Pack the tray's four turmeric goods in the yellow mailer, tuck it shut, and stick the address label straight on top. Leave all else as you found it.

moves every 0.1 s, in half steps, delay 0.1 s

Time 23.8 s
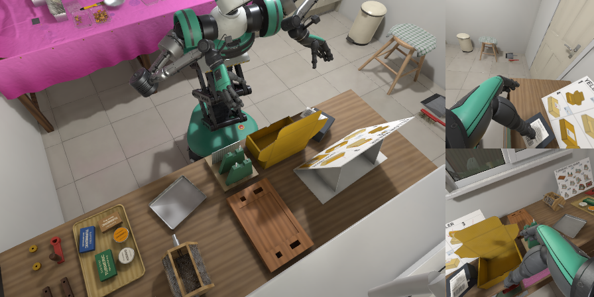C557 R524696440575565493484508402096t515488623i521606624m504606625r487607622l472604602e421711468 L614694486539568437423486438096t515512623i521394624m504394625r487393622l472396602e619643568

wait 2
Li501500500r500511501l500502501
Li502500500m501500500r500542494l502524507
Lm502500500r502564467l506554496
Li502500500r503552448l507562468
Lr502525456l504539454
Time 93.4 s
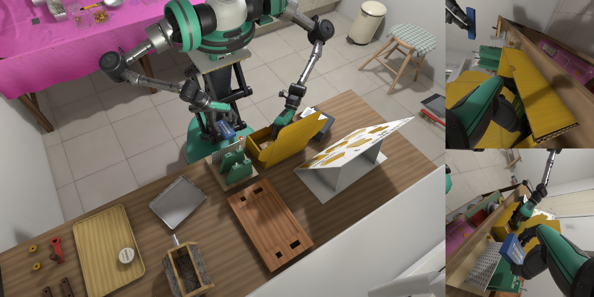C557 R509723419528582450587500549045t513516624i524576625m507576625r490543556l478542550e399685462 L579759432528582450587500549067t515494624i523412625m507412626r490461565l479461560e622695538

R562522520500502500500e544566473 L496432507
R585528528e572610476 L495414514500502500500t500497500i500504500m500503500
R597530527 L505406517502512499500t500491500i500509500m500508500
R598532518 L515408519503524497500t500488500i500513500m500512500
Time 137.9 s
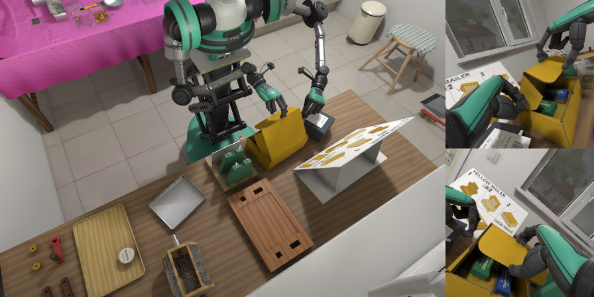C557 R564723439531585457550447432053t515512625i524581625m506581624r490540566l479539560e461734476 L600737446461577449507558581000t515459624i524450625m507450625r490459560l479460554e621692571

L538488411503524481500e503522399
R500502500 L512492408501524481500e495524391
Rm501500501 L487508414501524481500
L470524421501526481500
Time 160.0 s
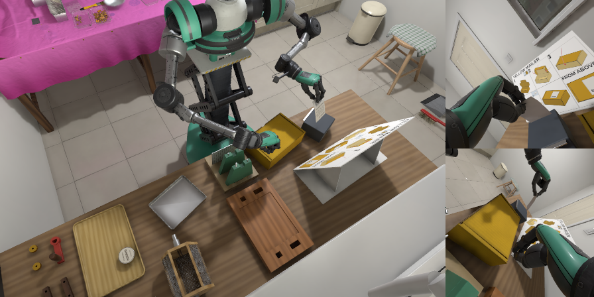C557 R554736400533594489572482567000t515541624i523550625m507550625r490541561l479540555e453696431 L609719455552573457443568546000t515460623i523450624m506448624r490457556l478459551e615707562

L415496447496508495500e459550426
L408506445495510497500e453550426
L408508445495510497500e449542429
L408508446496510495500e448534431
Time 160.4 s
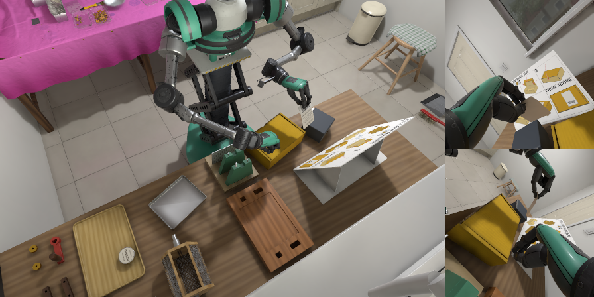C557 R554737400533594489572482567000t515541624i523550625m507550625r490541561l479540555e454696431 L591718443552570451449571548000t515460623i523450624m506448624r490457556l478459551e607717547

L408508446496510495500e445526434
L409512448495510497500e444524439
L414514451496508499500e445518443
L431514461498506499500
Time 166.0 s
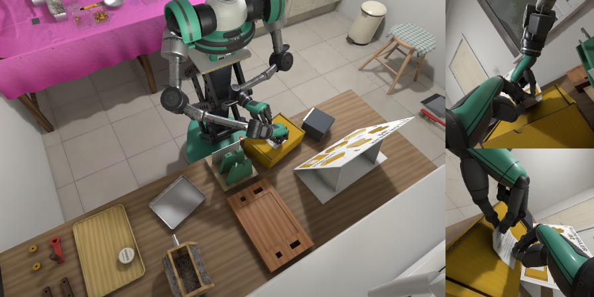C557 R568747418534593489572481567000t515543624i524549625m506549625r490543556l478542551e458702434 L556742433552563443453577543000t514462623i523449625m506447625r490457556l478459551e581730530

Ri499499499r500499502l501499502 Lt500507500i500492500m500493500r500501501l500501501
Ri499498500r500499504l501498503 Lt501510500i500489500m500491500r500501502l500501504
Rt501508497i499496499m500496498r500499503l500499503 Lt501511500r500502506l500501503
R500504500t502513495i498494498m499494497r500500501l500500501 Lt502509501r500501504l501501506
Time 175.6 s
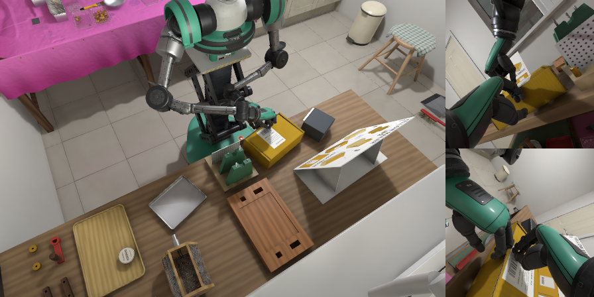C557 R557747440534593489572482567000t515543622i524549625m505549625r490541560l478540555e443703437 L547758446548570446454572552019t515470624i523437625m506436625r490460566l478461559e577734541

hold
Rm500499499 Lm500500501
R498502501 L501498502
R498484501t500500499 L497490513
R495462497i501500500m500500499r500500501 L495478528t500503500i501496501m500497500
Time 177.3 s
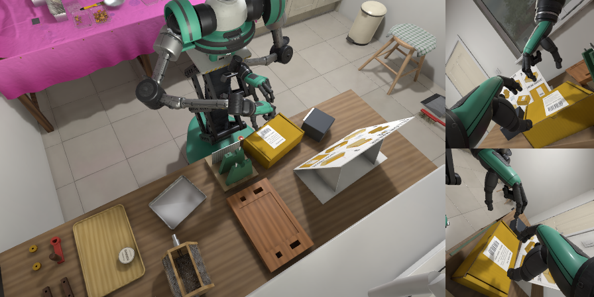C557 R549723427534593489572482567070t515504624i524589626m507589625r490540565l478539559e437693434 L553727458547570446454572552070t515495625i524411626m506411626r490460566l478461559e584732548

hold
hold
hold
hold
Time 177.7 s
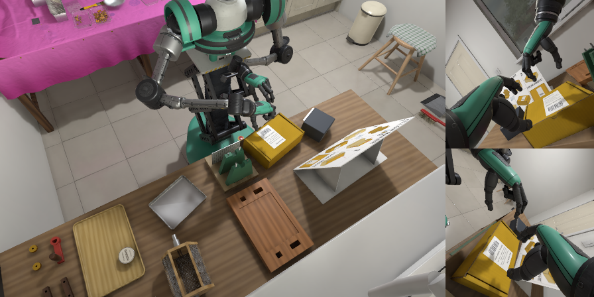C557 R549723427534593489572482567070t515504625i524589626m507589625r490540566l478539559e437693434 L553727458547570446454572552070t515495625i524411626m506411626r490460566l478461559e584732548

hold
hold
hold
hold
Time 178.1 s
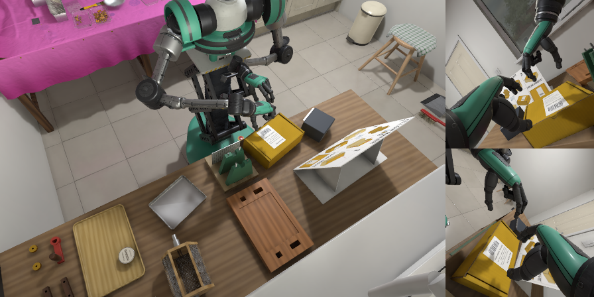C557 R549723427534593489572482567070t515504625i524589626m507589625r490540566l478539559e437693434 L553727458547570446454572552070t515495625i524411626m506411626r490460566l478461559e584732548

done
